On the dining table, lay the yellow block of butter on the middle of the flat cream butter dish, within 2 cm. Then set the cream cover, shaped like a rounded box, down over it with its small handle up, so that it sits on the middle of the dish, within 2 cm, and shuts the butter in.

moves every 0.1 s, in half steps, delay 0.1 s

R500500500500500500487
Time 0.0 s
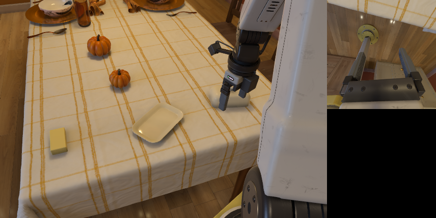C544 R546613373500600500578500563068

R486502500500502500500
R466506500500504500500
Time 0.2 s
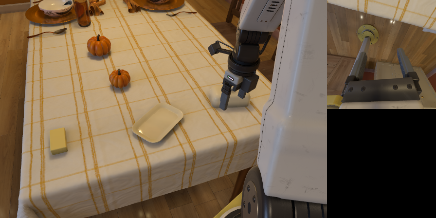C544 R545613373500600500578500563055

R440512504500506500500
R416518505500506500500
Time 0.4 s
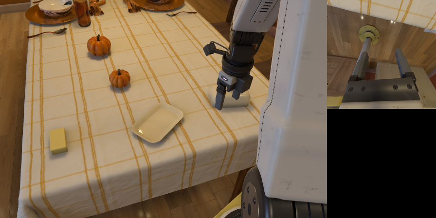C544 R536614373500600500580500561055

R402520505500506500500
R398520505500508500500
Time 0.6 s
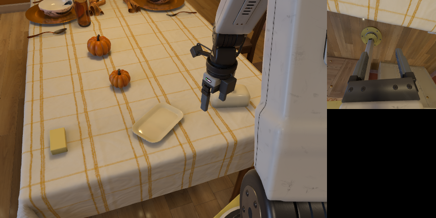C544 R528616374500600500580500559055

R396520505500508500500
R396520505500508502500
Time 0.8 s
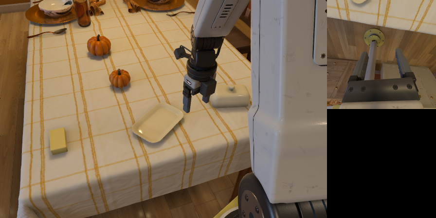C544 R517618374501600500582499557055

R396520505500508502500
R396520505500508500500
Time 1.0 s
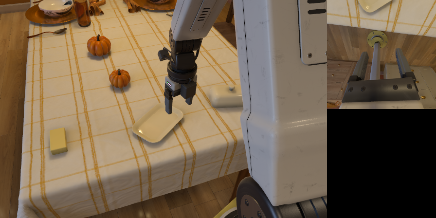C544 R506620375500600500584500554055

R396520505500508500500
R396520505500508502500
